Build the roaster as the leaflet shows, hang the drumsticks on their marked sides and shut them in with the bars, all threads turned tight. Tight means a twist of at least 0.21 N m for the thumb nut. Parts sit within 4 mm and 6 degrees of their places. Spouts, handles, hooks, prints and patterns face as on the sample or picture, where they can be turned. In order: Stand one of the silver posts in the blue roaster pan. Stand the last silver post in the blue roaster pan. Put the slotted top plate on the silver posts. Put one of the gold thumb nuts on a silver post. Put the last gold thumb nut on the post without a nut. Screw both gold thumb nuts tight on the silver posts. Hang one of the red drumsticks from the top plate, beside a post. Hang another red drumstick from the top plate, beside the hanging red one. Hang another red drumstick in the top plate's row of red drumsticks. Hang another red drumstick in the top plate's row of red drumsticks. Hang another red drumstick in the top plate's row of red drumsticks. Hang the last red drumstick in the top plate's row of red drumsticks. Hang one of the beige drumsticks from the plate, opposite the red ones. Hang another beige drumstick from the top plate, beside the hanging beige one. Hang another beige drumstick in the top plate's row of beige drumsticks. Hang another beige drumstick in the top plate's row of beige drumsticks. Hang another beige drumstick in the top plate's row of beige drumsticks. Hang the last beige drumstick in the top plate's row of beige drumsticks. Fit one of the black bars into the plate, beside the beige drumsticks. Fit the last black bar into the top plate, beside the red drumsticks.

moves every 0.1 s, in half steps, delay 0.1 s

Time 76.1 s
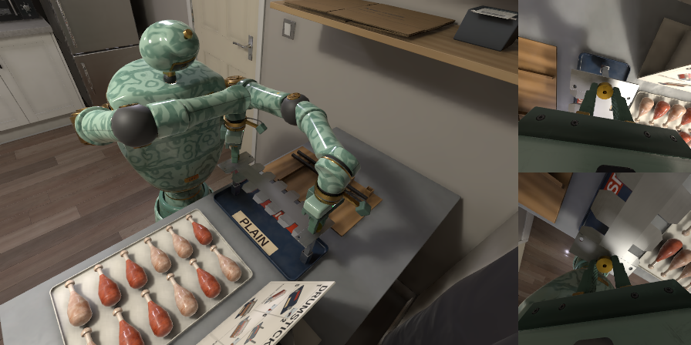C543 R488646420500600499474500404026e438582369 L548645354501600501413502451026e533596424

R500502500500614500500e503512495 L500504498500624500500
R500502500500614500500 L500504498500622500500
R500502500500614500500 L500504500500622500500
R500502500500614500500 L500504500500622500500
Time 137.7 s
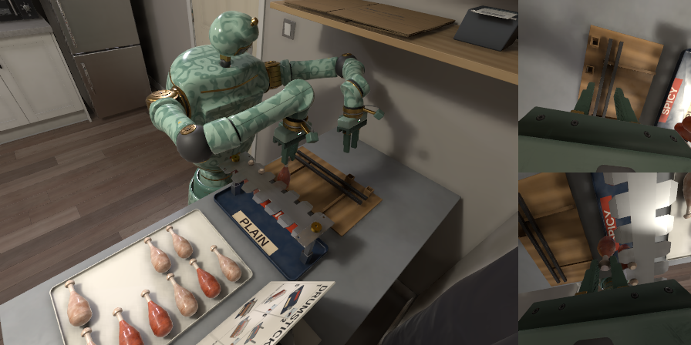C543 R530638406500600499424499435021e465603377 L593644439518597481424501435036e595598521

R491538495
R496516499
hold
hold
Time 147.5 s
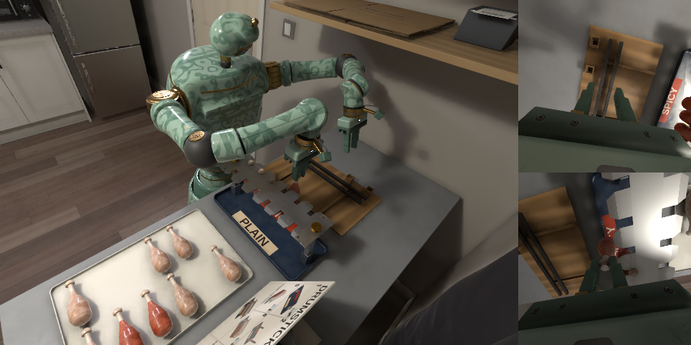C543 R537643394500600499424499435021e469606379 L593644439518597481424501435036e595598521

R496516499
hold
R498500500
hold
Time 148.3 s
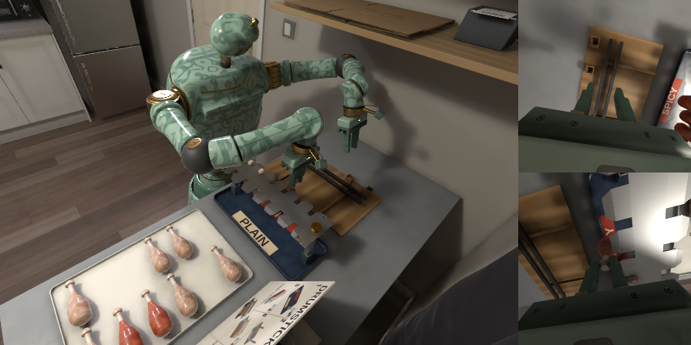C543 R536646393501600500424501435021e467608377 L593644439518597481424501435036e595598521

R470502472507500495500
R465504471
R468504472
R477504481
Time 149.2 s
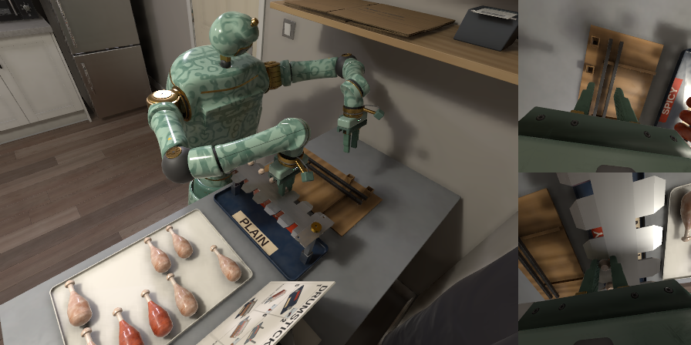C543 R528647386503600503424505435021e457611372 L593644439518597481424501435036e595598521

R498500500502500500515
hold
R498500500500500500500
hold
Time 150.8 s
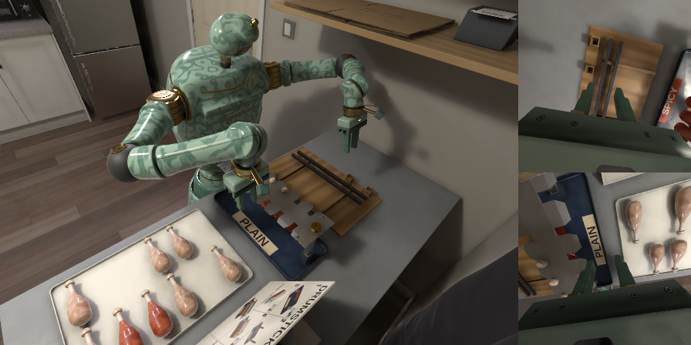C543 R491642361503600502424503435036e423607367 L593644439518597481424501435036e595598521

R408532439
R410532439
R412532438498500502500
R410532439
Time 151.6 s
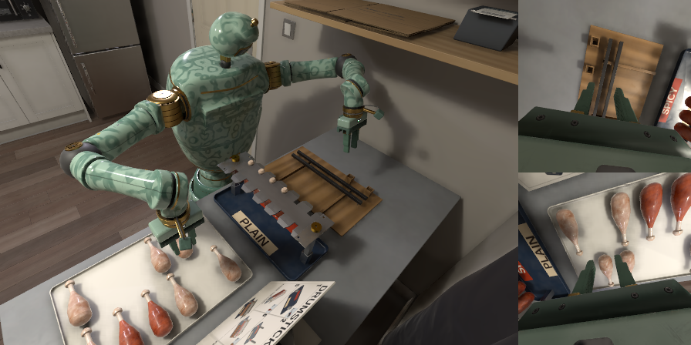C543 R455656337501600501424502435036e394612374 L593644439518597481424501435036e595598521

R412534440
R412534440
R426542448496500503500
R446554462
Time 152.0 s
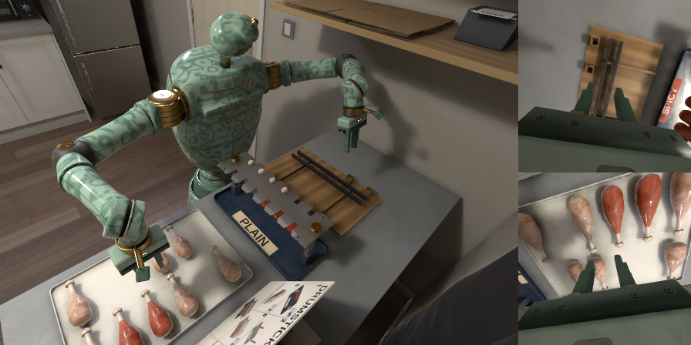C543 R437664325500600501424500435036e388614378 L593644439518597481424501435036e595598521

R468556478
R487546492
R496528499
R500512502
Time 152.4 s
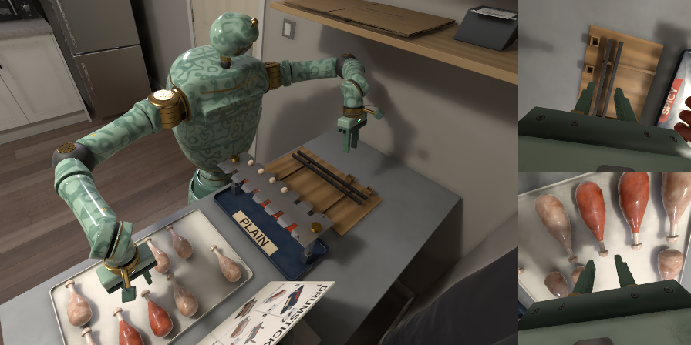C543 R432674322499600500424499435036e387616378 L593644439518597481424501435036e595598521

hold
hold
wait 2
R500508502
R500522502
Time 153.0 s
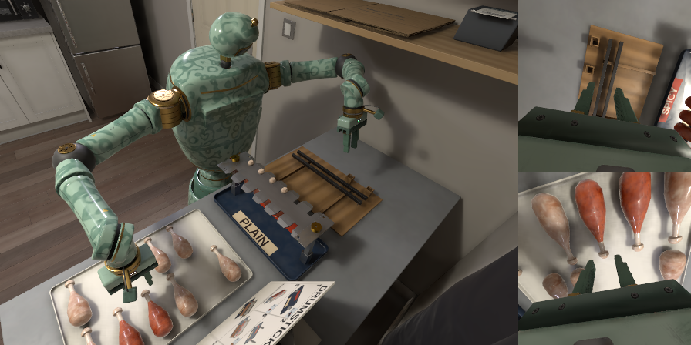C543 R433675322499600500424499435036e387617378 L593644439518597481424501435036e595598521

R500540502
R500552502
R500544502
R500528502
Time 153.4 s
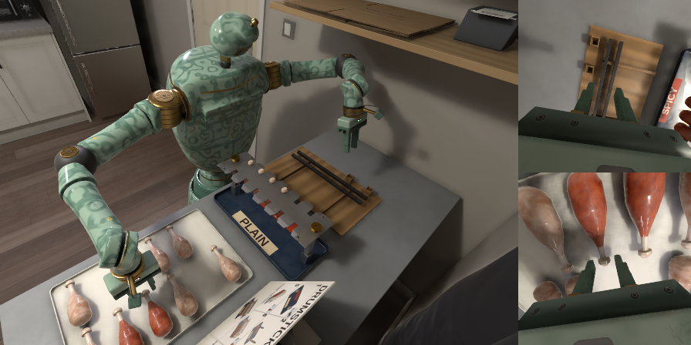C543 R433684322499600500424499435036e388619378 L593644439518597481424501435036e595598521

R500512502
hold
hold
R500498500498500500464
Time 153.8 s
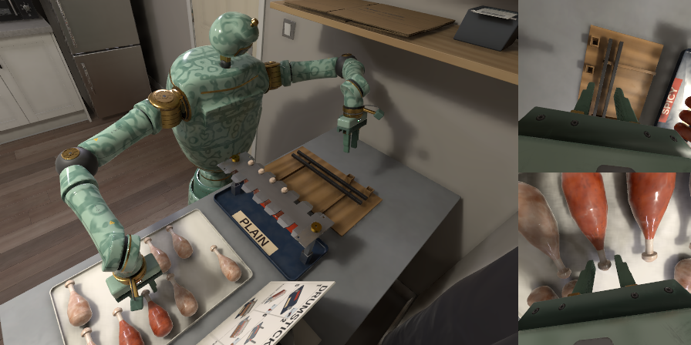C543 R433686322499600500424499435036e388620378 L593644439518597481424501435036e595598521

hold
R500498500500500500500
hold
hold
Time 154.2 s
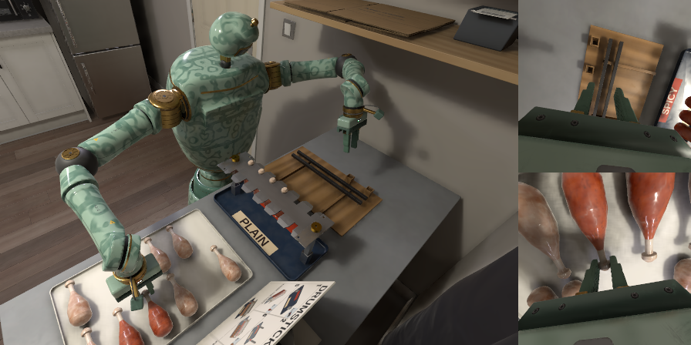C543 R433686322499600500424499435020e388619378 L593644439518597481424501435036e595598521

hold
R502484498500500500507
R503464495
R509434491
R514410484
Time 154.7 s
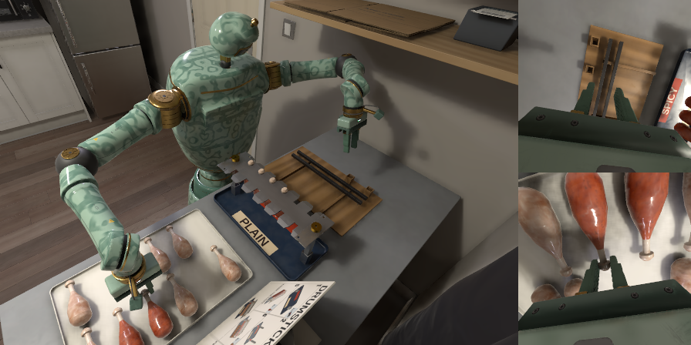C543 R434678321499600499424499435021e389618377 L593644439518597481424501435036e595598521

R515394480
R517390481
R519390489
R520394501
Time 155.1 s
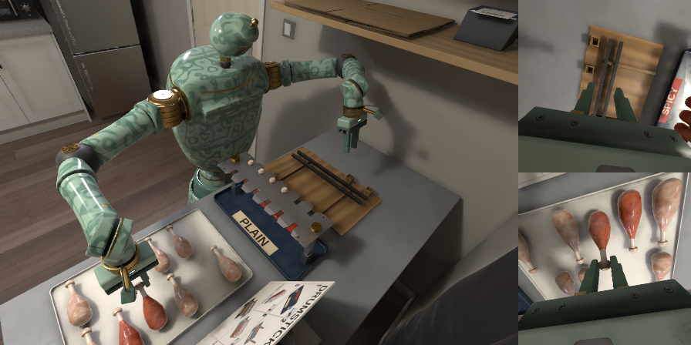C543 R437659317499600500424499435021e395612374 L593644439518597481424501435036e595598521

R535408519
R556428536
R576442549
R585448556
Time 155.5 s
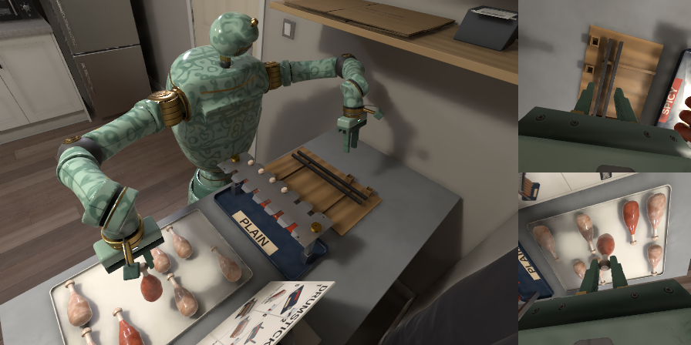C543 R446641322499600499424499435021e400605372 L593644439518597481424501435036e595598521

R590450559
R588452560e545464491
R588452560e551460492
R588450560e554458496 Le500498500
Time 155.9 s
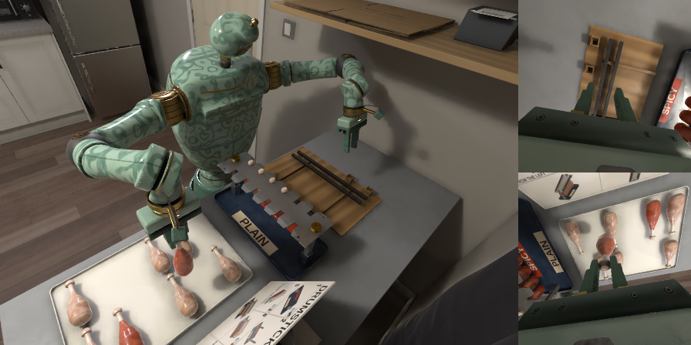C543 R465631334499600499424499435021e410598370 L593644439518597481424501435036e595598521

R587452558e561460499
R587452558e563460503
R587452558e573468503
R588452560e576464509
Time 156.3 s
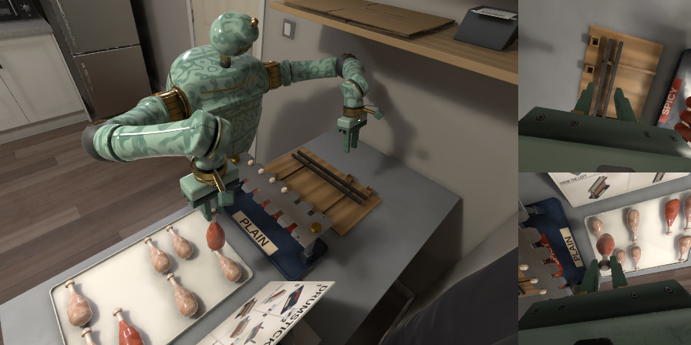C543 R485620346499600499424499435021e424590371 L593644439518597481424501435036e595598521

R590456559e575458517
R590460559
R590474561
R594486563
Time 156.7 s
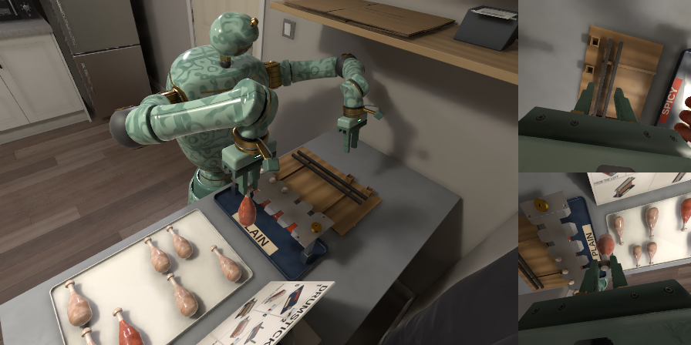C543 R504612358499600499424499435021e441583374 L593644439518597481424501435036e595598521

R597494564
R595498565
R595500565
R594502563
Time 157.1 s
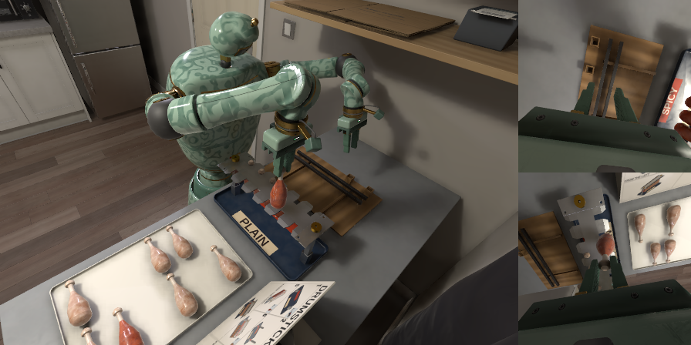C543 R525611371499600499424499435021e461581382 L593644439518597481424501435036e595598521

R592506559
R585514556
R563540543
R538568527e530552498 Le500502500
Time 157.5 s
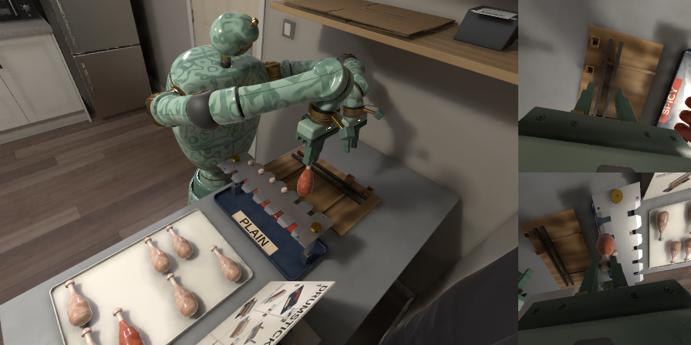C543 R544613384499600499424499435021e477583392 L593644439518597481424501435036e595598521

R515590508
R502600498
R493596493
R487584492
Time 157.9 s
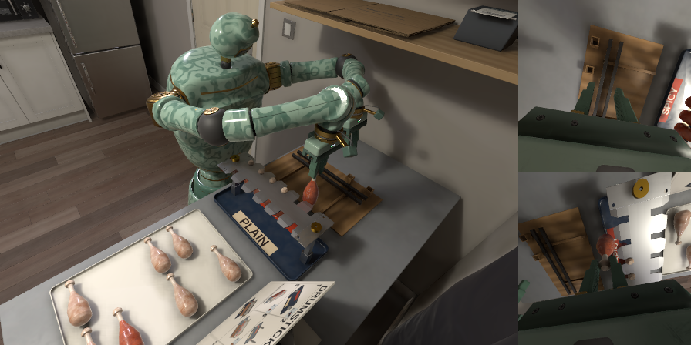C543 R547633385500600499424499435021e477597386 L593644439518597481424501435036e595598521

R489562492
R493538493
R496518499
hold
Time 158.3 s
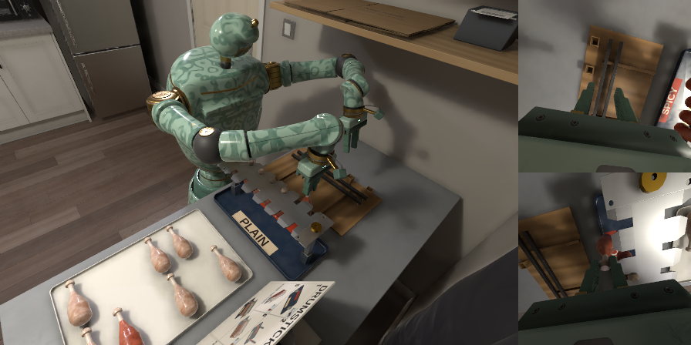C543 R546645384500600499424499435021e475604383 L593644439518597481424501435036e595598521

hold
hold
hold
R493498497502500500500
R488500490506500501500
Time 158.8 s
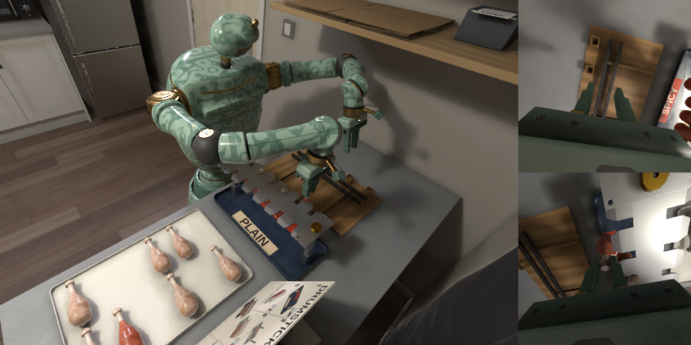C543 R545645383500600500424500435021e474604382 L593644439518597481424501435036e595598521

R479502481510500502500
R470502474512502502500
R465504471
R468504472504500501500
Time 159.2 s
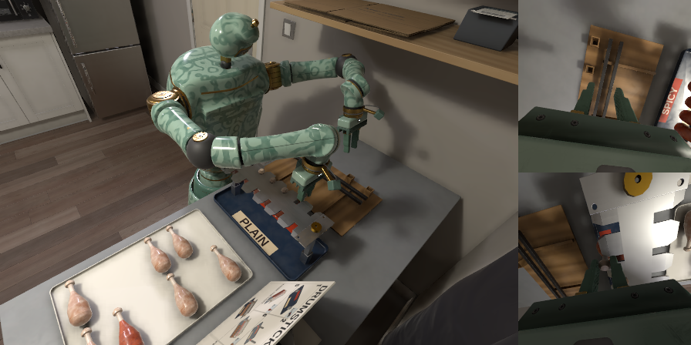C543 R539647378499600507423503436021e469605379 L593644439518597481424501435036e595598521

R477504481
R489502492
R494502499
hold
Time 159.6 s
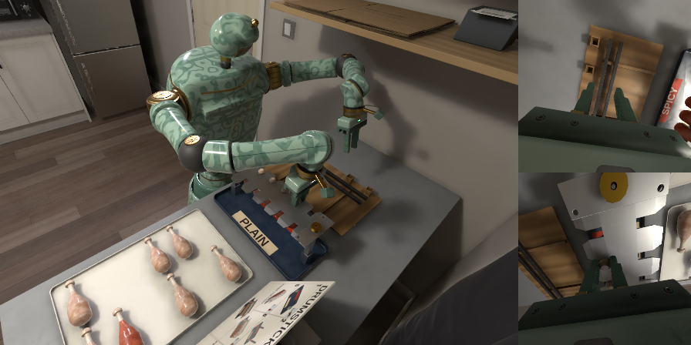C543 R536647376498600507424503436021e467606377 L593644439518597481424501435036e595598521

R498498500
hold
R500500500500500500515
hold
R498500500
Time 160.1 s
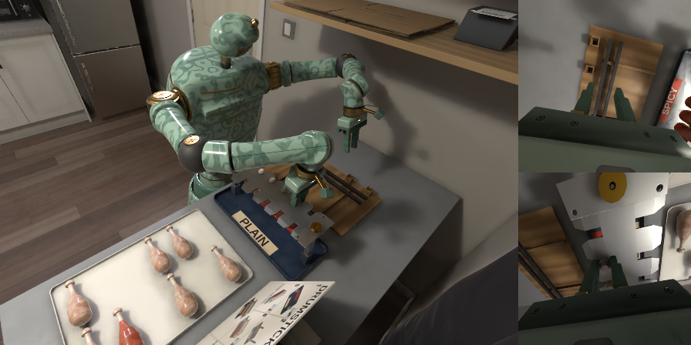C543 R536647376498600507424503436035e467606377 L593644439518597481424501435036e595598521

hold
R498498500
R498488500
R496476499
R485462492
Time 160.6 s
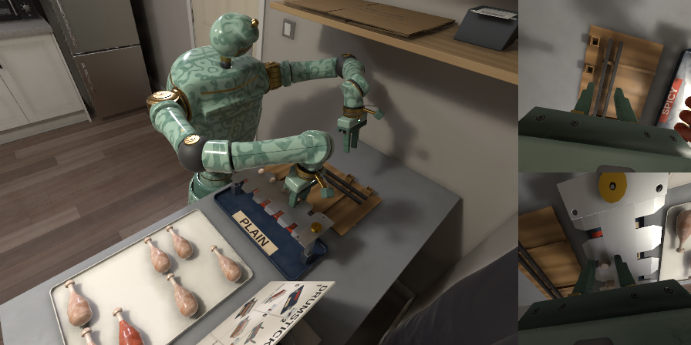C543 R536646375498600507423503436036e467604377 L593644439518597481424501435036e595598521

R467456483
R443468468e448490477
R421484455498500500500
R407496449498500500500
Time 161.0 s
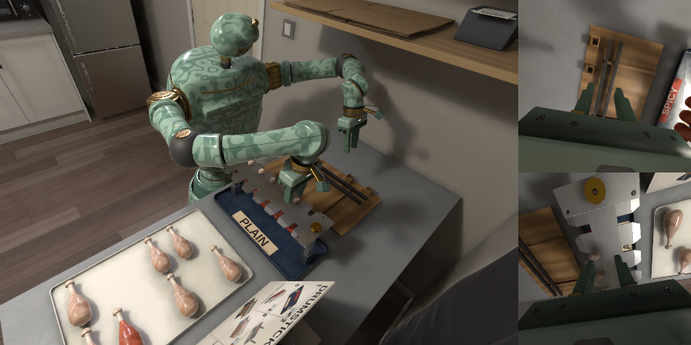C543 R527639370498600507423503436036e456601373 L593644439518597481424501435036e595597521

R405500447498500500500
R403506446498500500500
R403510446498500500500
R405516447
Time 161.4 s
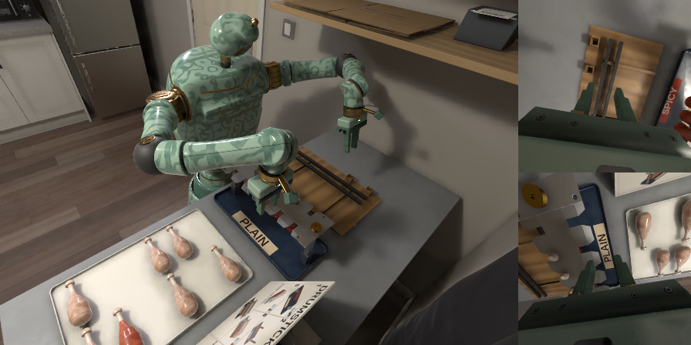C543 R507640359499600505423502436036e436602368 L593644439518597481424501435036e595598521

R407522447498500500500
R407526447
R405526447498500500500
R405526447
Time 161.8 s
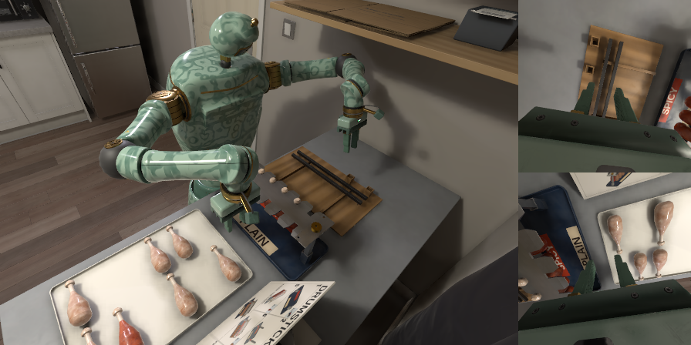C543 R487645348499600504424502436036e418605368 L593644439518597481424501435036e595598521

R405526447498500500500
R405526447
R405524447498500500500
R407524447
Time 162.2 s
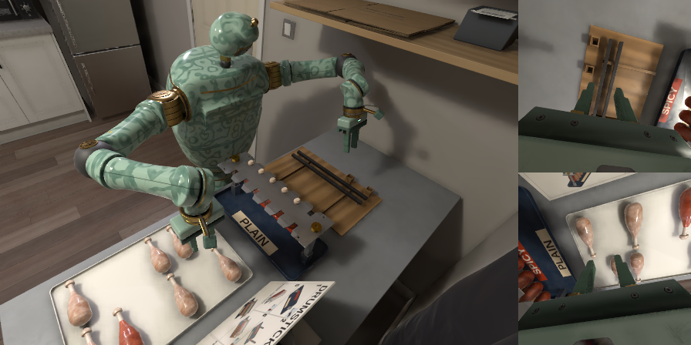C543 R467650337499600504424502436036e404608371 L593644439518597481424501435036e595598521

R407524447496500501500
R407526447
R407526447
R407526447498500500500
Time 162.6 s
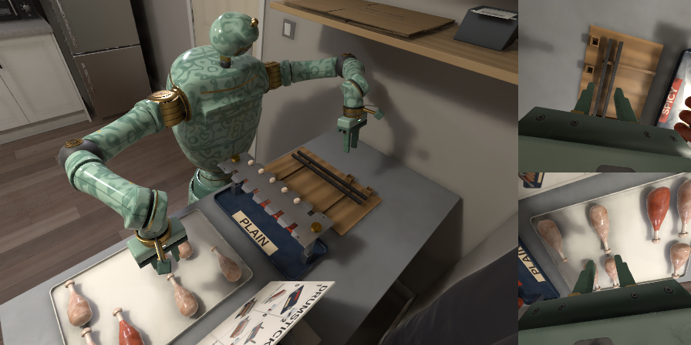C543 R446656326499600502424501435036e394610374 L593644439518597481424501435036e595598521

R407526449
R407526449496500501500
R414530452
R434544463
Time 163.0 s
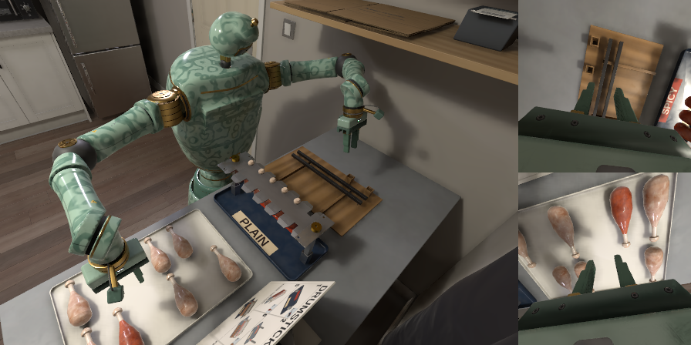C543 R426662315499600501424500435036e390612377 L593644439518597481424501435036e595598521

R458554476498500500500
R480548487
R493536497
R502518502498500498500
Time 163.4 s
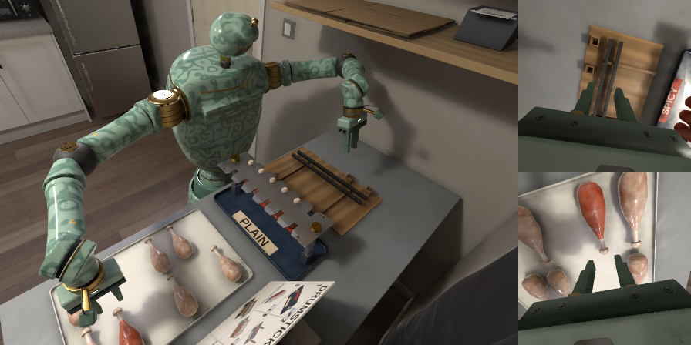C543 R418672311499600501424499435036e390615377 L593644439518597481424501435036e595598521

hold
R500498500
hold
R500500500
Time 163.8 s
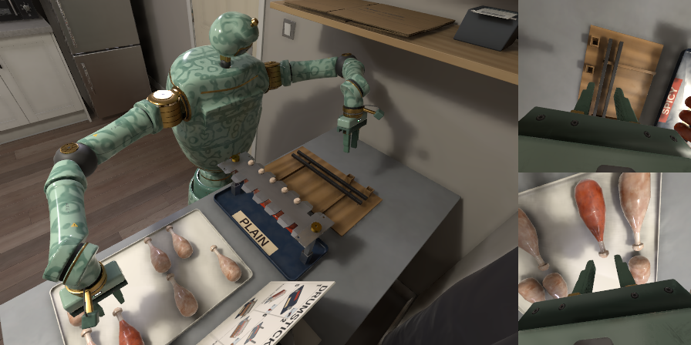C543 R419674311499600500424499435036e390615377 L593644439518597481424501435036e595598521

R500510502
R500522502
R500540502
R500552502500500502500
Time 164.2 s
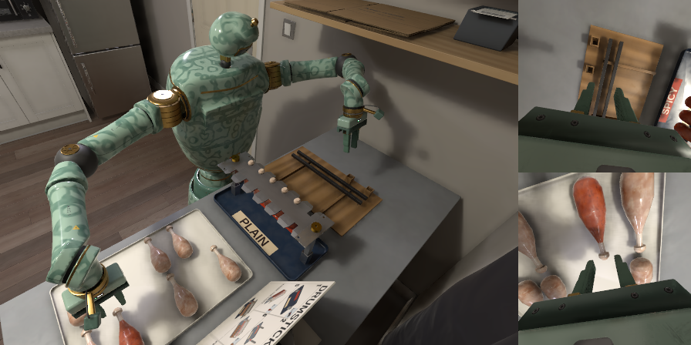C543 R419679311499600500424499435036e390617377 L593644439518597481424501435036e595598521

R500544502
R500528500
R500512500
hold
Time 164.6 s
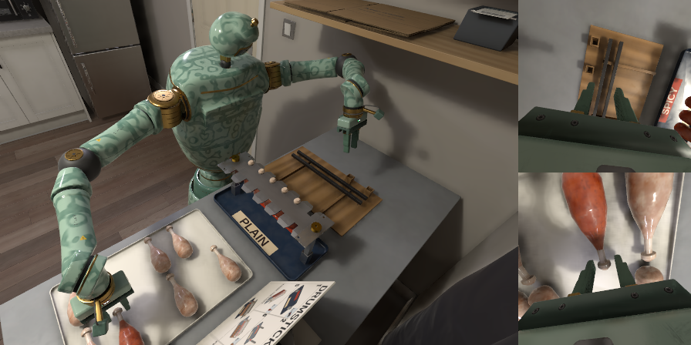C543 R419686311498600500424499435036e391619376 L593644439518597481424501435036e595598521

hold
R500500502498500500465
hold
hold
R498498500
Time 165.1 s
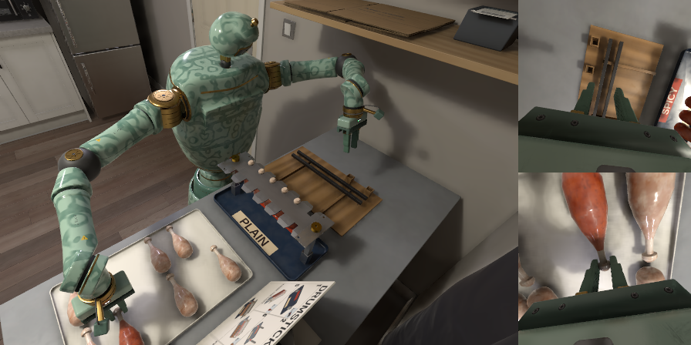C543 R419686311498600499424498435020e391619376 L593644439518597481424501435036e595598521

hold
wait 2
R502484498500500500507
R503464495
R509436491
